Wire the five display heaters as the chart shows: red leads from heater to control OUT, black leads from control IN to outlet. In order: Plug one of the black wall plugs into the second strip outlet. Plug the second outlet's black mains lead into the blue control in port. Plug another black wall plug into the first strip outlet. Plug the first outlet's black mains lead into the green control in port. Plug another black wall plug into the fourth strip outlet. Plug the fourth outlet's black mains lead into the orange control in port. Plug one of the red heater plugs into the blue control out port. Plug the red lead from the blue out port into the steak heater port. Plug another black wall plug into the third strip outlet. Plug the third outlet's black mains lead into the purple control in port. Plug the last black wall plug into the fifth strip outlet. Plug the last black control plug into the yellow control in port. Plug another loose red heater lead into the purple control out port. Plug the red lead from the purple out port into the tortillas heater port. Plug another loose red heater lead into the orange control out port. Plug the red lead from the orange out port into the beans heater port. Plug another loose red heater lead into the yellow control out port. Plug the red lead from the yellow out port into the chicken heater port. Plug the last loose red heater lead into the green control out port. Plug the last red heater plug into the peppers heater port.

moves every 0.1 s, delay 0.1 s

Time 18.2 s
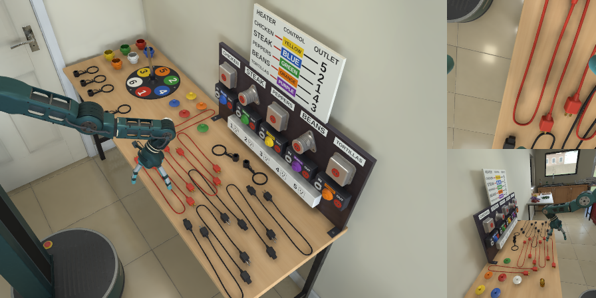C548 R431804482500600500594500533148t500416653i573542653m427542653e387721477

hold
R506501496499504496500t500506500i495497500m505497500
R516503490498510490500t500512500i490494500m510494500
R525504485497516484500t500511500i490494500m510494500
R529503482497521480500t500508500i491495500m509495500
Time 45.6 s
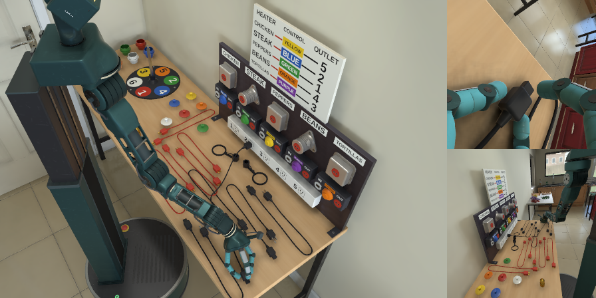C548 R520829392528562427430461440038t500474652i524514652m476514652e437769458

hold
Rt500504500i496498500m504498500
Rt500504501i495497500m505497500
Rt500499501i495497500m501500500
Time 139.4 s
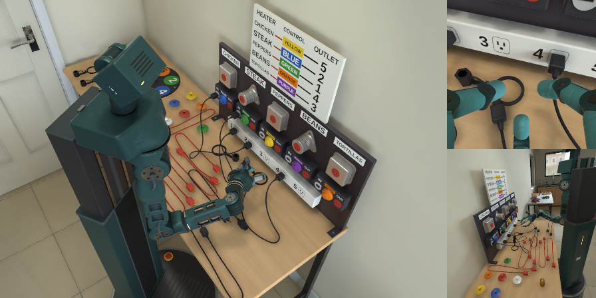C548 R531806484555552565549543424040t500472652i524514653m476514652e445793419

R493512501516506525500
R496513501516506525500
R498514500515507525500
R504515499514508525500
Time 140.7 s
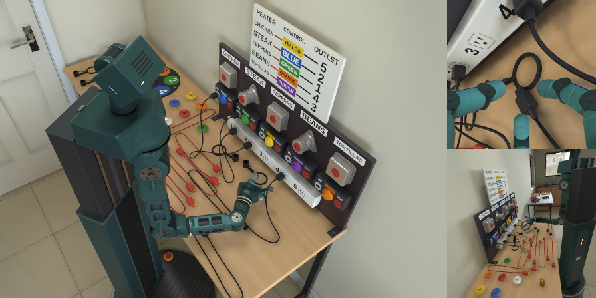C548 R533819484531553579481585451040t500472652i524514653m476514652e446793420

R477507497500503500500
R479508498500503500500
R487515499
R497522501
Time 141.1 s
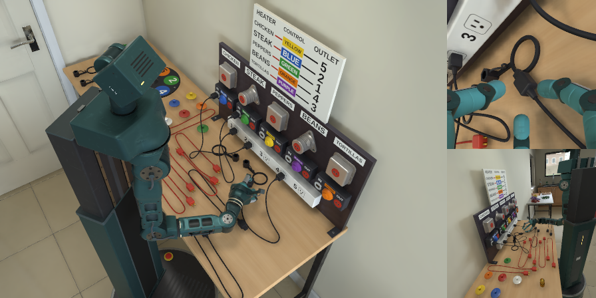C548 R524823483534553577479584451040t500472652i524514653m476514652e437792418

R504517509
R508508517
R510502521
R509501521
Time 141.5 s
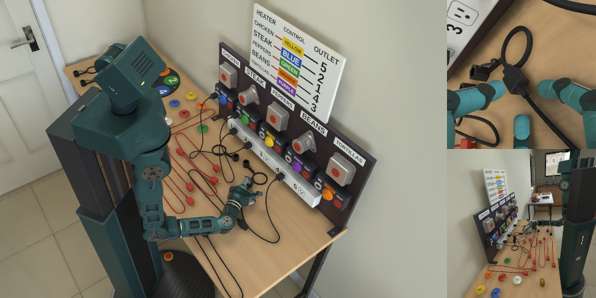C548 R525828487534553577479585451040t500472652i524514653m476514652e441792418

R507502516
R505502510
R503502505
hold
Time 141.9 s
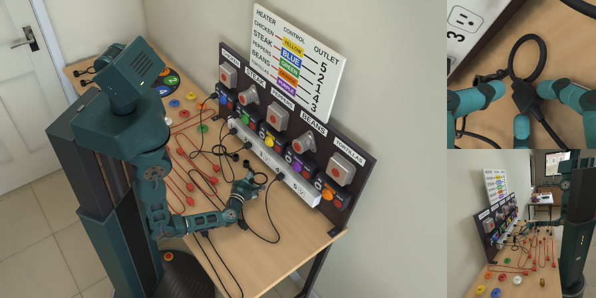C548 R529828494534553577479585451038t500472652i524514652m477514652e446793419

Rm498501501
Rt500503500i498499500m501500501
Rt500505500i496498500m503498501
hold
Rt500505500i496498500m504498500
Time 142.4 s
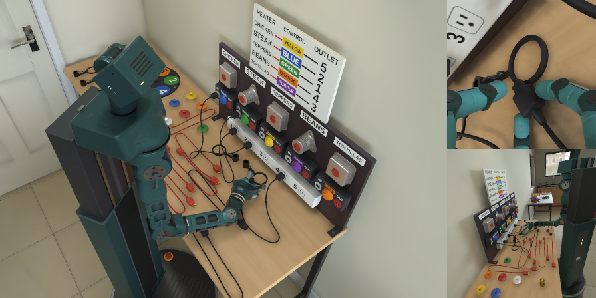C548 R529829494534553577479584451032t500476652i521512652m479512652e446793419

Rt500505500i496498500m502499500
Rt500505500i501500500m499500500
Rt500505500i501500500
Rt500505500
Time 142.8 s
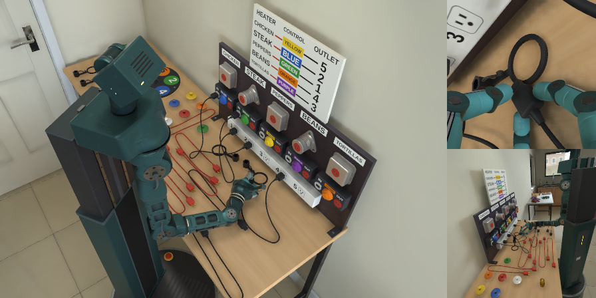C548 R529829494534553577479585451027t500482652i520512653m480512653e446793419

Rt500505500
Rt500505500
Rt500505500
Rt500505500
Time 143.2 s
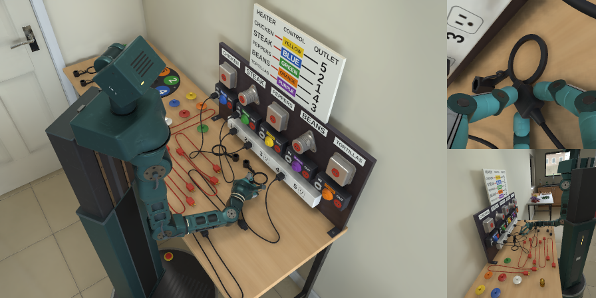C548 R529829494534553577479585451023t500487652i520512653m480512652e446793419

Rt500505500
Rt500501499i498499499m501499499
Rt500508495i488493494m512493495
Rt500515490i478488488m521488488
R499500499t500520488i474485484m526485484
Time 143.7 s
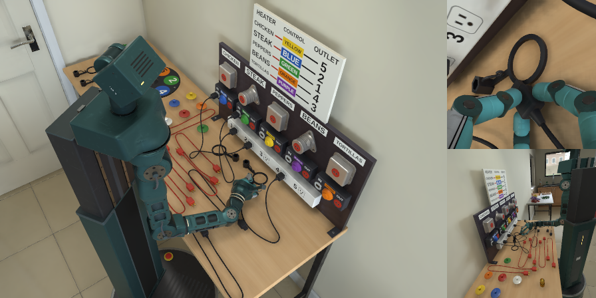C548 R529829494534553577479585451018t500492652i519511652m481511652e446793419

R498497496t500518489
R496495491
R493493485t500515491i474485484m525486484
R491491480t500512493m526486484
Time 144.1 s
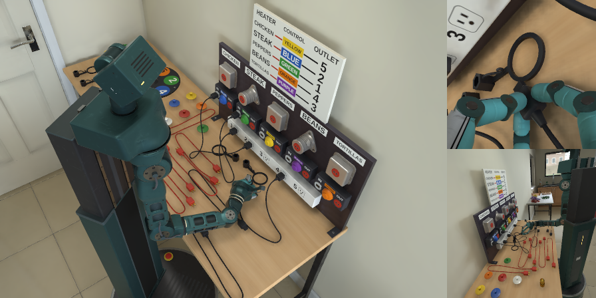C548 R527827490534554577479584451013t500497649i518510651m482511651e443793418

R491489479i474486484m526486484
R492487482i474486484m526486484
R495491490t500511493i473486484m527486484
R499496497i473486484m527486484
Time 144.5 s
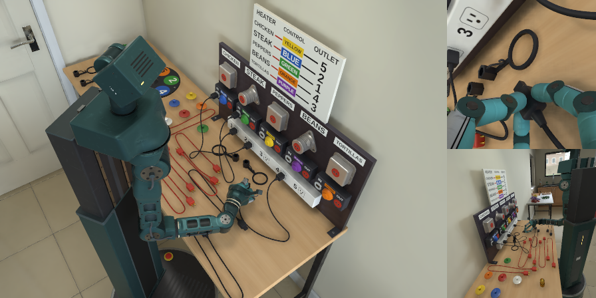C548 R524823483534554577479584451013t500497649i518510651m482511651e437792418

Ri473487483m527486483
Ri473487483m527487483
R501498499500501500500t500512492i472486482m528486482
R508488493502504500500i471486481m529486481
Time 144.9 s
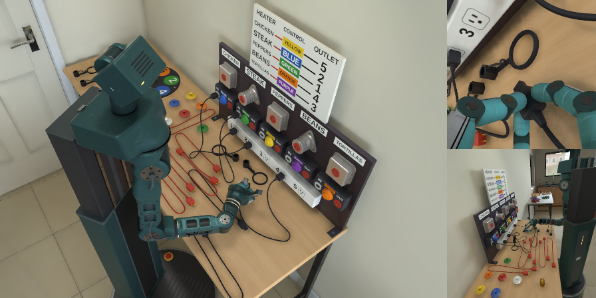C548 R524822483535554577479584451013t500497649i518510652m482511651e437792418

R516477486504507499500i470486481m530486481
R524467479505510499500i470486481m530486481
R529464475505512499500i470486481m530486481
R534469472503513499500i470487480m530486480
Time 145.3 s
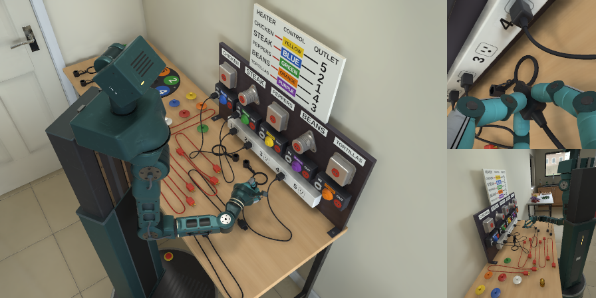C548 R534809475545548575473588460013t500497649i518510652m482511651e437792419

R538476471500514500500i470487480m530486480
R542483470498515501500t500512493i470487481m531487480
R544487470498515501500i470487481m531487480
R546487472497514500500i469487481m531487480
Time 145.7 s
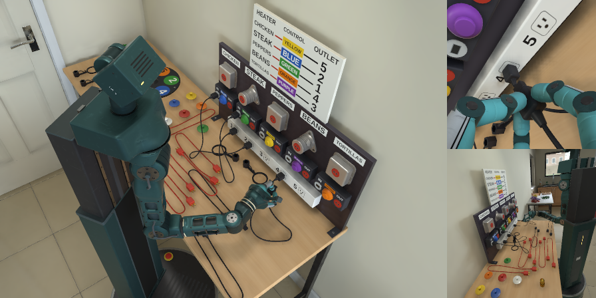C548 R549802463558549565466587465013t500497649i518510651m482511651e442793420

R546483476498512500500i469488480m531487480
R546476483499510499500t500511493i469488480m531487480
R544472489500508498500i469488480m531487479
R536475494501506498500i469488480m531487479
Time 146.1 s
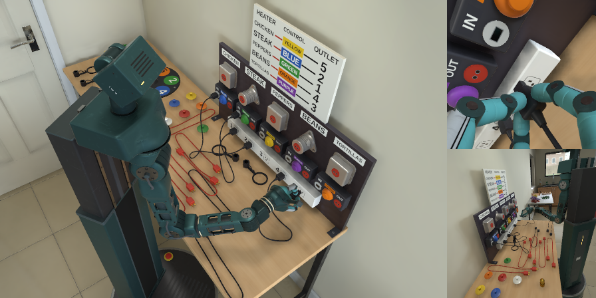C548 R569793454568550554461587469013t500497649i518510651m482511651e456792420

R526480496501504499500i469488480m532487479
R513488498t500511494i469488480m532487480
R504495500500501499500t500510494i469488480m532487480
Ri468488480m532487479
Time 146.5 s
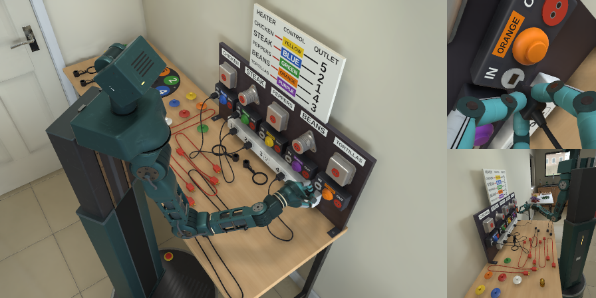C548 R579786452571549551461587472013t500497649i518510651m482510651e467791419

Ri469488480m532487479
Ri469488480m531488479
Ri469488480m532488479
R502500502499500499500i468488479m532488479
R505500505498500497500t500509495i468489480m532488480
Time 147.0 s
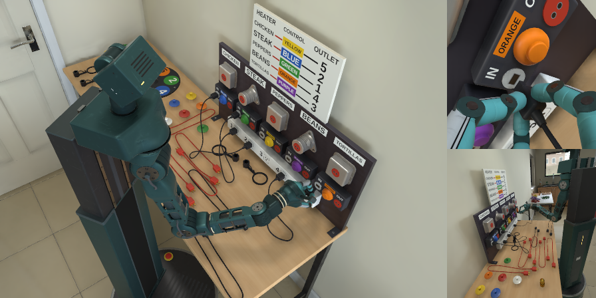C548 R579786453572548551461588472013t500497649i518510651m482510651e467791419

R506500505i468489480m532488480
R505500504i468489480m532488479
R505500503i468489480m532488479
R505500504i468489480m532488479
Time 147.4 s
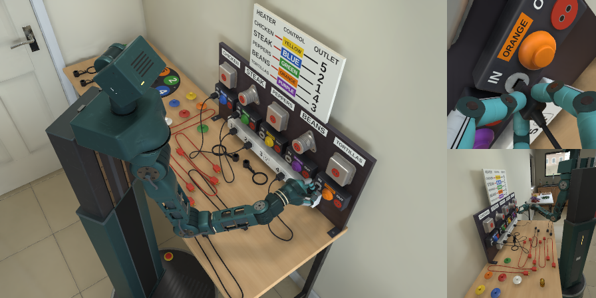C548 R581787455573547550463588470013t500496650i518510651m482510651e469790420

R506500505t500508495i468489479m532488479
R507500506i468489480m532488479
R506500505i468490480m532489479
Rt500508496i468490480m531489480
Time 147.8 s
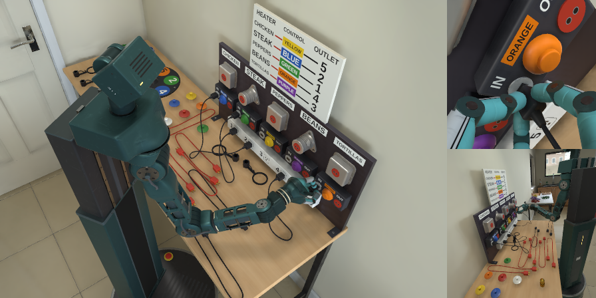C548 R583786456573547550463588470013t500497649i518510651m482510651e470790420

Ri468490480m532489480
Rt500507496i468490480m532489480
Rt500505497i475492486m524490486
R501501501t500502499i491497496m509497496
R500501500t500499500i500500501m499500500
R500501500t500499500i501500500
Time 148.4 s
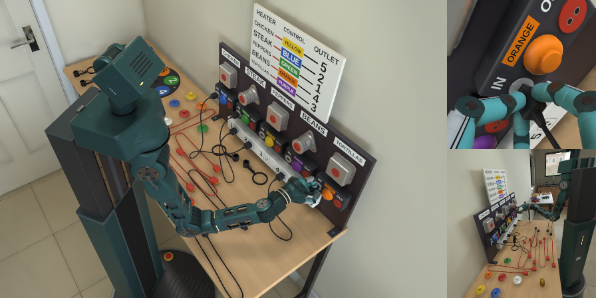C548 R583786456573547550463588470015t500496650i519511652m481511651e471790421

Rt500498500i501501500m499500500
Rt500497500i501501499m499501499
R500500500t500491501i504502500m496503500
Rt500482502i509505500m491505500
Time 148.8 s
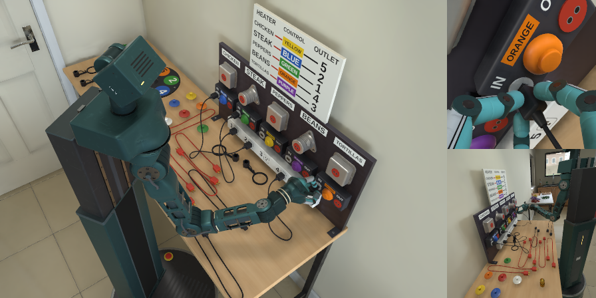C548 R583786456573547550463588470022t500491650i521512652m478513651e470790420

Rt500484502i507504500m493504501
Rt500489502i503502501m497502501
R499500499i499499501m501499501
R494502495502500499500i497498500m503498500
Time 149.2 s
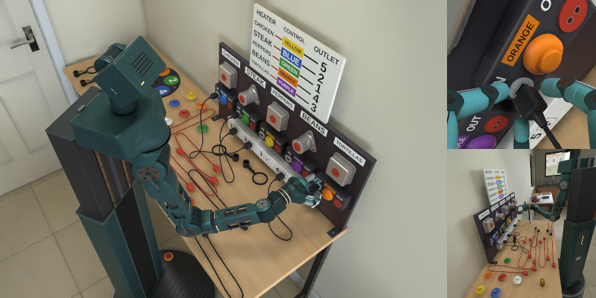C548 R583786456573547550463588470043t500475652i528516652m472516652e470790420

R489505492504500497500t500499500i496498500m504498500
R486506490505500496500i497498500m504498500
R487506490505500496500t500501500m502499500
R493504494503500498500i498499499
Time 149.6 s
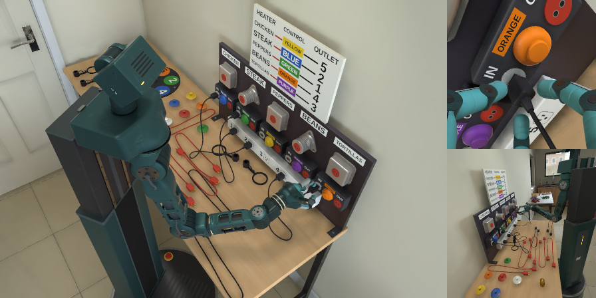C548 R578788452575540553468592476037t500474652i524514653m476514652e464791419

Rt500505499i494497498m505497498
Rt500501500i499499500m501499500
Rt500504499i496497499m505497499
Rt500501500i500500501m500500501
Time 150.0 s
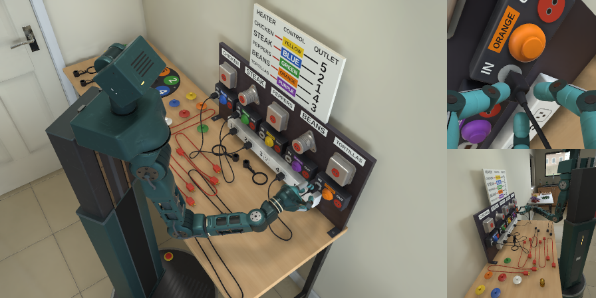C548 R578789452575539553468592477030t500477652i520512652m479512652e463791419

Rt500504501i495497501m505497501
Rt500503501i492496501m508495501
Rt500505500i496498500m504498500
Rt500506500i495497500m505497500
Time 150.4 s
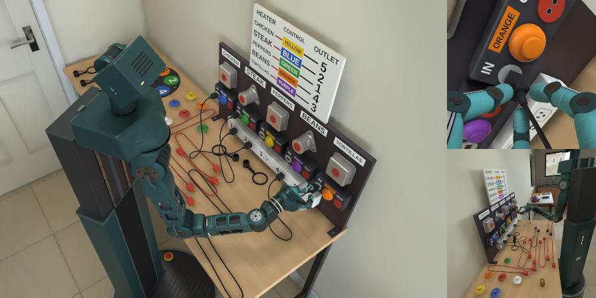C548 R578789452575539553468592477019t500481653i515509653m485509653e463791419

Rt500504499i496498498m504497498
Rt500502500i498499500m502499500
R501500501m501499500
R505499503m501499500
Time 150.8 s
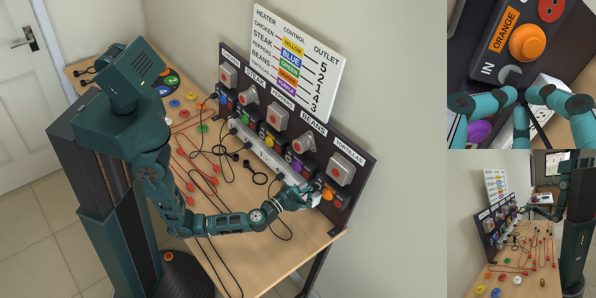C548 R578789452575539553468592477012t500486652i512507652m487507653e463791419

R508498506t500504498i495497497m506497497
R509498508t500503498i495497497m505497497
R511498509t500503499
R512500509t500503499i492495497m509495496
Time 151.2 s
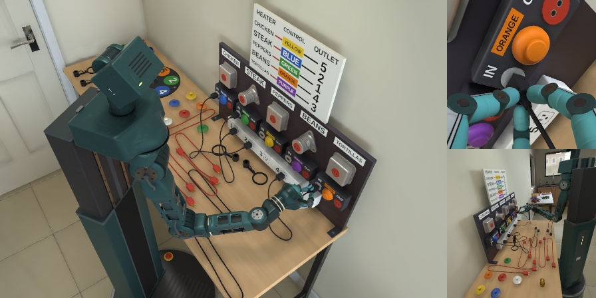C548 R579788453575540553468592477013t500489651i514508652m485508653e465791420

R512500509i492495497
hold
R509500508
R509499508
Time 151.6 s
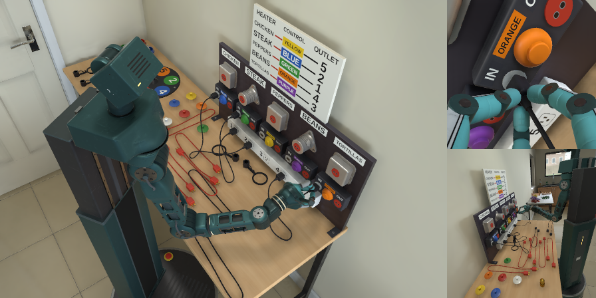C548 R580788454575540553467592477012t500490651i514508652m485509653e466791420

hold
R507500506
R506501505
hold
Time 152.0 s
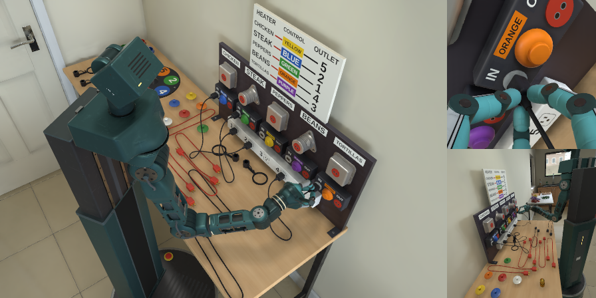C548 R580788454575540553467592476012t500490651i514508653m485509653e466791420

hold
R505501506
hold
R505501505
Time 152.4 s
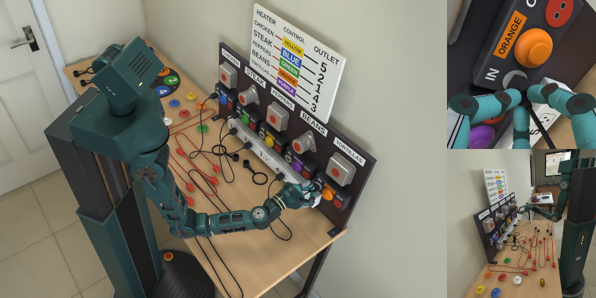C548 R580788454575540553468592477011t500490651i514508653m486508653e466791420

R501500502t500496500i496498497m504498497
R496497498500500500500t500488501i504503499m496502499
R493491495t500483502i511506500m489507501
R490484493t500486502i512507501m488507502
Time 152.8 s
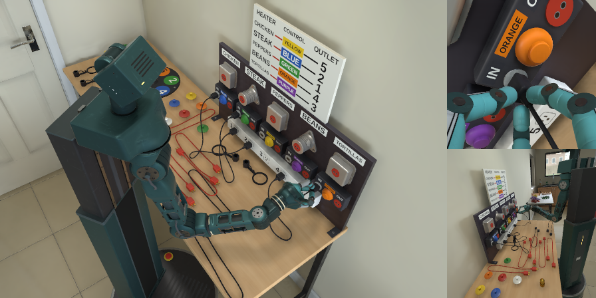C548 R579786453575540553467592476023t500479652i517510652m483510652e464791419

R487480490
R486481490
R492488494
hold
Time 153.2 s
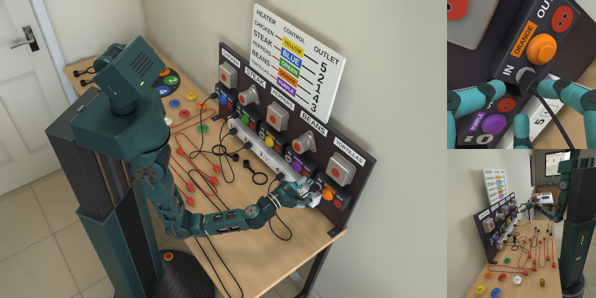C548 R574779449575540553468592477040t500472653i525514652m476514653e462792419

hold
hold
hold
B496500500
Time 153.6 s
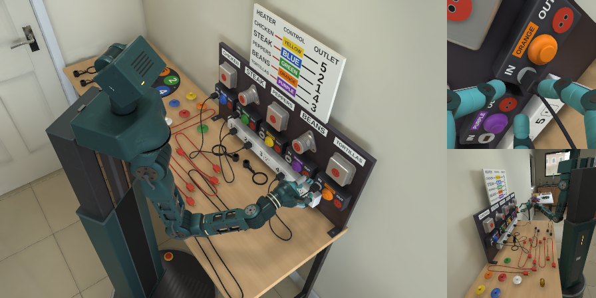C548 R574779449575540553468592477040t500472653i525514652m476514653e462792419

B483500500
B468500500
B459500500
B460500500
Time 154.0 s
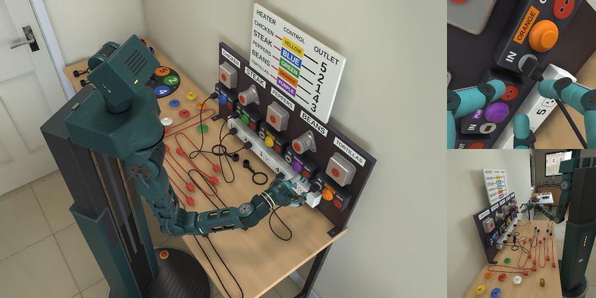C548 R564779453575540553467592477040t500472653i525514652m476514653e452792423

B471500500
hold
hold
hold
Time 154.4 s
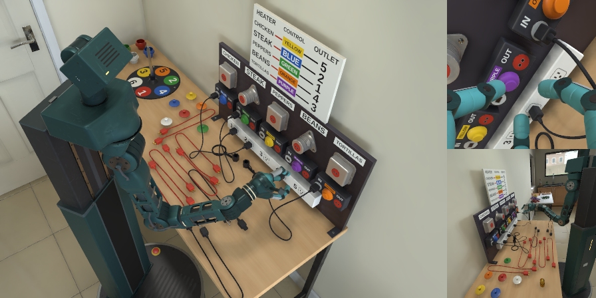C548 R555778457575540553468592477040t500472653i525514652m476514653e444792426

hold
hold
hold
hold
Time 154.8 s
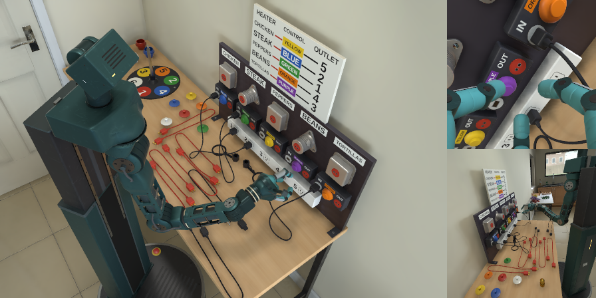C548 R556779457575540553468592477040t500472653i525514652m476514653e445792426

hold
hold
hold
R493503510491497500500
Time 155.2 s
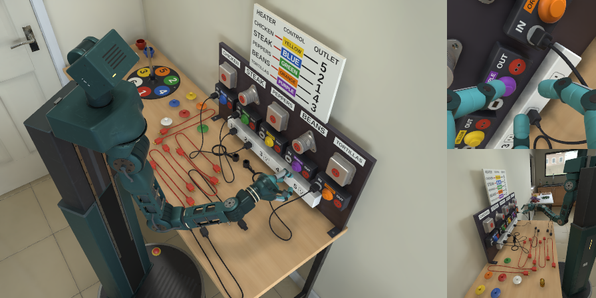C548 R557779456575540553468592477040t500472653i525514652m476514653e445792426

R487507520482494499500
R483511527476492499500
R480514530472491500500
R476515532470490502500
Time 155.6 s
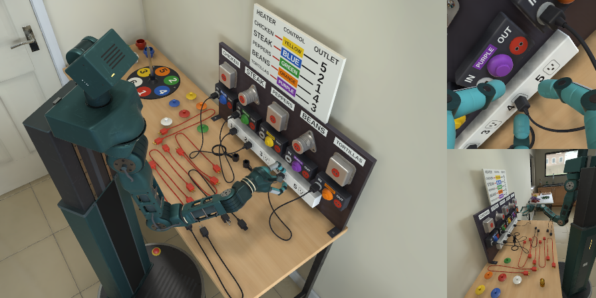C548 R551783465571553547472582450040t500472653i525514652m476514653e444792427

R473515532470490503500
R471515531471491503500
R469515531471492504500
R466515530472494505500
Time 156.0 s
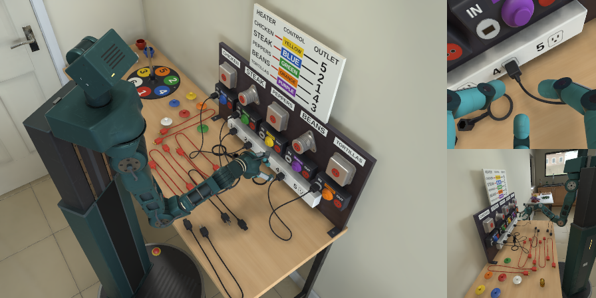C548 R537791480563574525480546414040t500472653i525514652m476514653e444791432

R463514529473496505500
R459513528474498505500
R456512528475499505500
R452511527476501503500
